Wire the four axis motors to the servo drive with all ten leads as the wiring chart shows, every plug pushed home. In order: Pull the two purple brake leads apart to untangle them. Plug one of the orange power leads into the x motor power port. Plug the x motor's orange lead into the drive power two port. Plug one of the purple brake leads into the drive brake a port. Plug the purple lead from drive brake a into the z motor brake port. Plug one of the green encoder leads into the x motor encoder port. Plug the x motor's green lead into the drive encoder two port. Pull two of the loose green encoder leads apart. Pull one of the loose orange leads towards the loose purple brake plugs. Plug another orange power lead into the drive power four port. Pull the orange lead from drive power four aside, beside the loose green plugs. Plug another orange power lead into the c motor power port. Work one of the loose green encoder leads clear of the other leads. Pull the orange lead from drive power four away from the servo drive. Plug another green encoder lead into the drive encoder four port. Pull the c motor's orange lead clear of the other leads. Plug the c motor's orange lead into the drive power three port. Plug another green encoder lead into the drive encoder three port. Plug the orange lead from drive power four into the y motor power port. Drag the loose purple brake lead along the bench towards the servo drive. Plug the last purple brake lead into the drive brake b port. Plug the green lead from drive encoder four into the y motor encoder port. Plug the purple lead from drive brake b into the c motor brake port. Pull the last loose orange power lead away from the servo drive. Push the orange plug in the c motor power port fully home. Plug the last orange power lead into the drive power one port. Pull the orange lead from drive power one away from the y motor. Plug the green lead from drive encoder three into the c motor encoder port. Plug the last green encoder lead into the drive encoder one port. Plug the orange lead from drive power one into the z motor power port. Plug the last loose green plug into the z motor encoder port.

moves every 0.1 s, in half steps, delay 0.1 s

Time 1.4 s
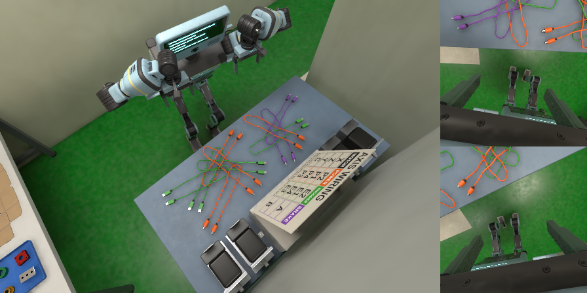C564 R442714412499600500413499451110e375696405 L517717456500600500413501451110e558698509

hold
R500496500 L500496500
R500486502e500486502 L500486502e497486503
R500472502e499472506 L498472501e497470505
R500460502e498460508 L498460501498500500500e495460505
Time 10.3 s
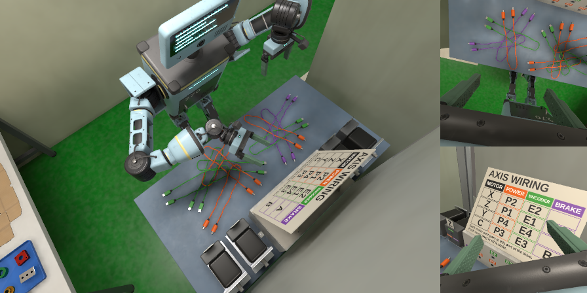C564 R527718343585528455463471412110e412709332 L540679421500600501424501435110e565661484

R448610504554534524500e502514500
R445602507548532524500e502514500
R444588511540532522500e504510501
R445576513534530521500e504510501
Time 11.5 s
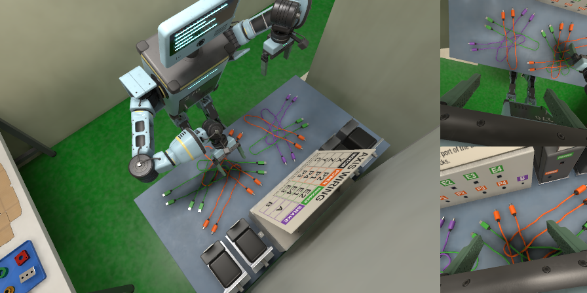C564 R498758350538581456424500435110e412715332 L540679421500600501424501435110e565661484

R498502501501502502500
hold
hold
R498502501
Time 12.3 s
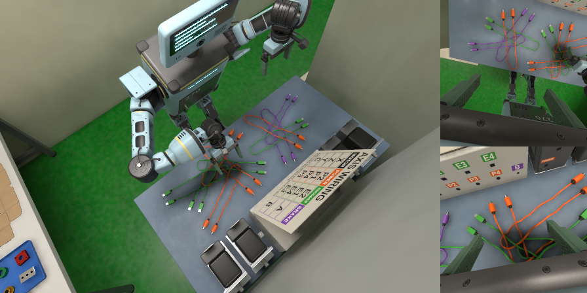C564 R492762354531588463423500436110e410717332 L540679421500600501424501435110e565661484

R430550557531498524500e477512501
R426552558533500527500
R428550558532500529500
R434546552529500526500
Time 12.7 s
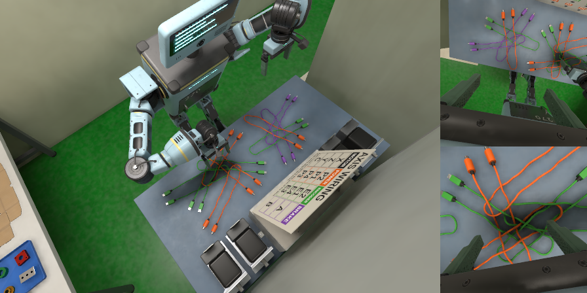C564 R479772365515597482424500435110e406719332 L540679421500600501424501435110e565661484

R449534541522500518500
R467522525516500512500
R485510513
R495504505503500503500
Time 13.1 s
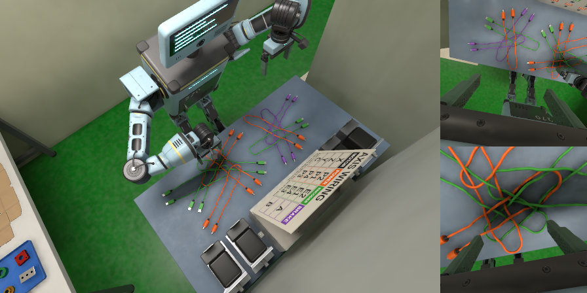C564 R469778373503600497424500435110e402724333 L540679421500600501424501435110e565661484

R500500500
hold
R504500499498498500460 L502502500500500500460
R517500504498492500460 L509514504498500500460
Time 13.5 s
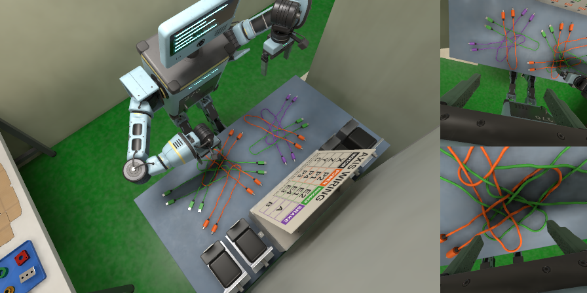C564 R469779373502600497424500435110e402724333 L540679421500600501424501435109e565661484

R537498509497482497460 L520530511497502497460
R570494517495468495460e567492502 L536552519493504494460
R595492523494456492460 L551572527489504493460
R611492527492448490470 L560586531490504491471
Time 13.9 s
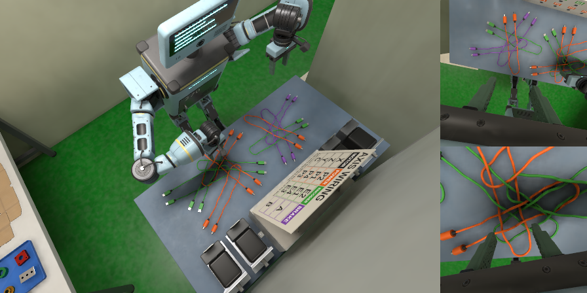C564 R480778375506600495437500422054e411724333 L546688424503600497423501437052e569665489

R616492531494446490500 L562590532490504491500
R613496528494448490500 L558588531488504491500e525562576
R605500526497452489500 L558588531488504491500e518564579
R597508526498456491500 L552592531488506491500e509562579
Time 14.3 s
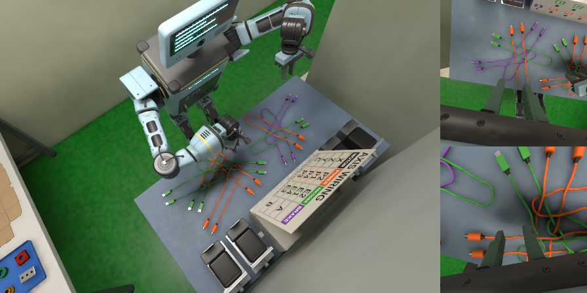C564 R507777382516599496476500403031e435723340 L561710432511599486420500439031e577683508

R591514524500460492500 L547596528486506490500
R587516523500462492500e556502532 L537598526482508487500
R583518523499464494500 L529604524482510487500
R583518523499464494500 L525606523482510487500
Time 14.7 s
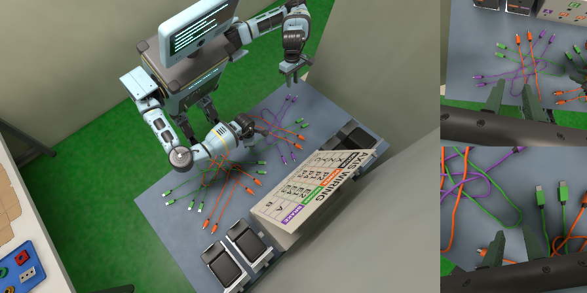C564 R524780387521598500502500400031e446724345 L569729437517596476417500444031e577693521

R583520523501464494500 L526606521482508487500
R581518522501464494500 L524600520482508489500
R573516520501468494500 L520592519482510489500
R556512516501476496500 L515568516485508492500
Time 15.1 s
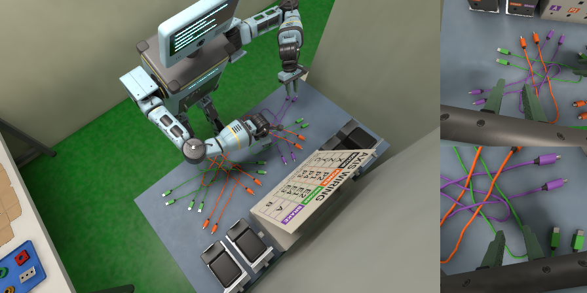C564 R544784393523597508532500405031e460726357 L574754442523589460413500451031e570708540

R537508509501484496500 L510544511491504496500
R518504502 L505522503
L502506500
hold
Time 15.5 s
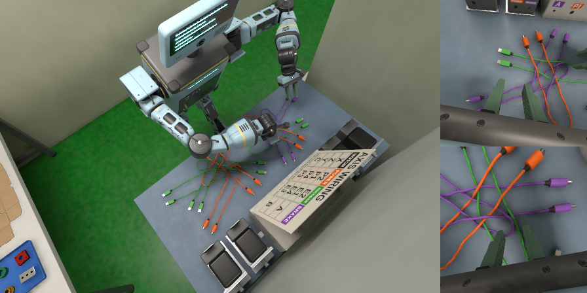C564 R549785394524597510539500408031e464727361 L575760443524587456412500452031e568710544

hold
R500508500500496500500 L488508497504502501500
R501518502500492500500 L475518494509504504500
R505530503500486500500 L455532491517508508500
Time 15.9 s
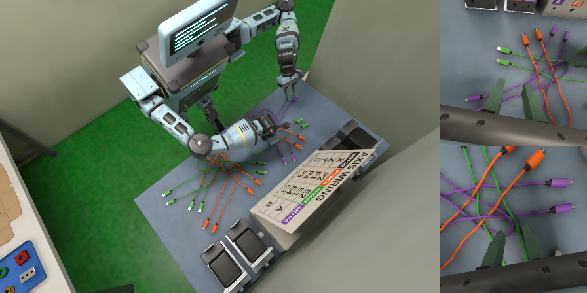C564 R549787395524597510541500409031e464728361 L573762443522588459411500454031e569710542

R507540506500482500500 L437542489522510512500
R505544505500486500500e505516512 L425546488526512513500e539490425
R503540503500490500500 L423548487528514513500
R500530500 L423548487528514511500
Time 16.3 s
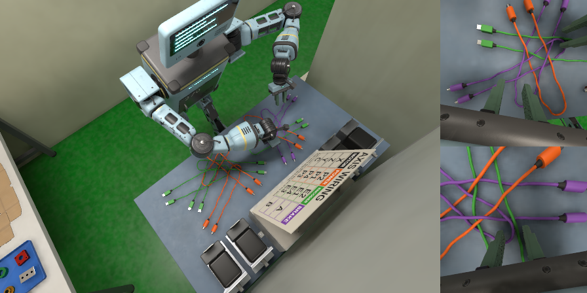C564 R550796396522597513551500414031e465732364 L558771440511596474408500462031e577708526

R500520500500500500469 L423550487528514511500
R500510500 L425548488526512511500
L431544489525512508500
L448532493519510507500e506504419
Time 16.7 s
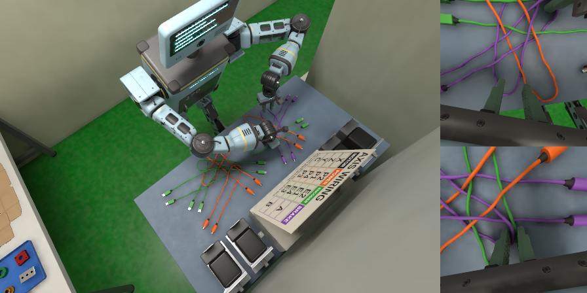C564 R550798396522597513551500414006e465734365 L541782438502600494404500471031e582710504

L466520496513506505500
L484508496
L496504499
L500500500500500500500
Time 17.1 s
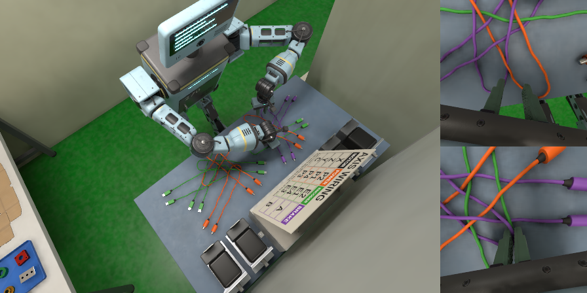C564 R550798396522597513551500414006e465733365 L537785437500600500404500474031e582710497

hold
hold
hold
hold
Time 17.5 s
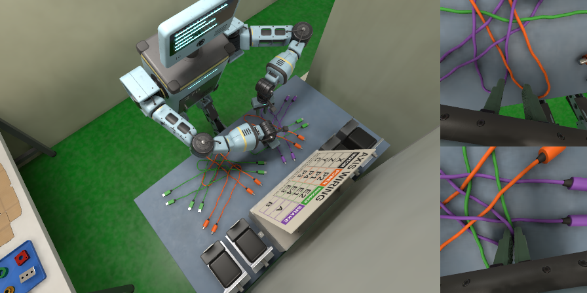C564 R550798396522597513551500414006e465733365 L537785437500600500404500474031e582710496

hold
hold
hold
hold
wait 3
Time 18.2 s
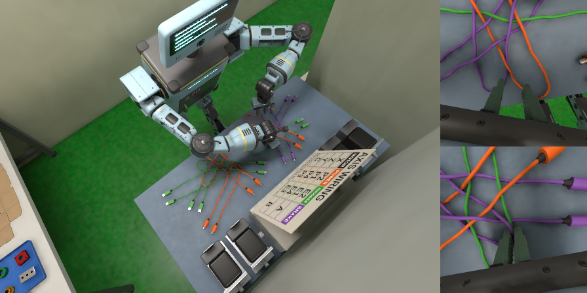C564 R550798396522597513551500414006e465733365 L537785437500600500404500474031e582710497

hold
L501506504500502500484
L504514509500504500500
L505524514500508500500
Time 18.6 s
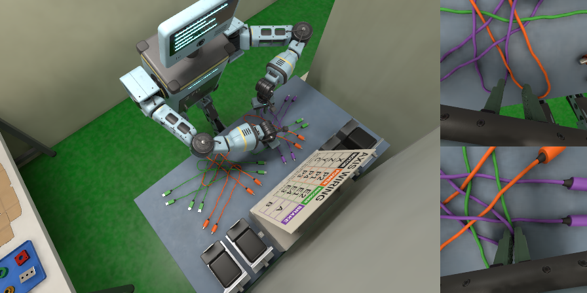C564 R550798396522597513551500414006e465733365 L537786438500600500403500475016e582711498

L506532516500510500500
L506536518500510500500
L505536520500510500500
L504536516
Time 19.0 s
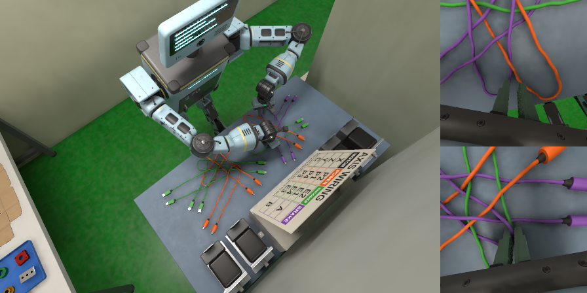C564 R550798396522597513551500414006e465733365 L538792441500600500402500481015e582714500

L501534511500504500500
L501526506
L499516504
L500508502
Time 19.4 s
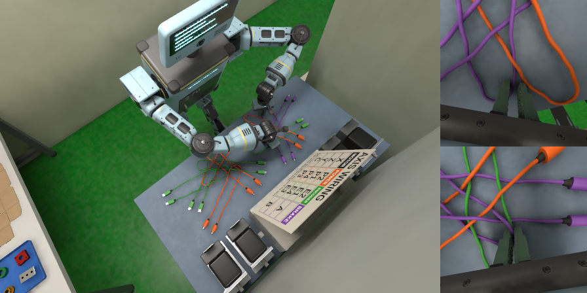C564 R550798396522597513551500414006e465733365 L539799443500600500401500484015e582717502

hold
hold
L500504500500500500485
hold
